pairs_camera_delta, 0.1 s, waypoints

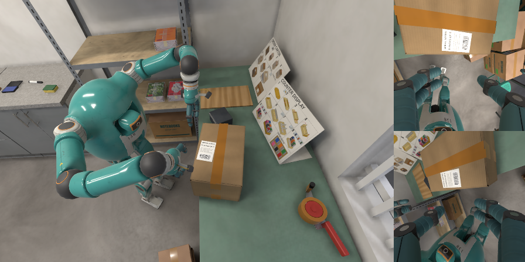R -56 111 768, 27 8 96, -23 97 -2, 51, tips 0 -34 146, 12 33 146, -12 33 147. L -19 -55 875, 4 81 59, -21 58 -79, 62, tips 0 40 145, 12 -39 147, -12 -39 147. Base. Camera 1015, -9 -63 -78

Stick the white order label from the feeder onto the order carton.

done
